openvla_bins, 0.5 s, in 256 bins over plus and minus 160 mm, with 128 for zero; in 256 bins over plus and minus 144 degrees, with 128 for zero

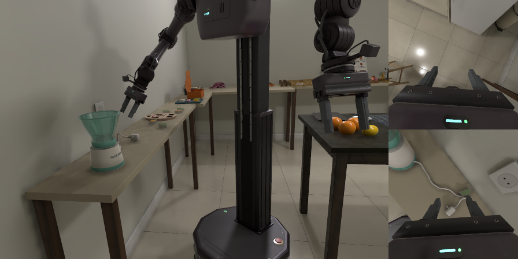R -328 -82 1229, -46 89 5, -70 -40 60, 63. L 348 -7 577, 10 99 -8, -99 9 -11, 76. Base. Camera 383, -6 -96 -26

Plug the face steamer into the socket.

140 164 168 121 104 109 145 127 128 128 128 128 128 176 128 128 128
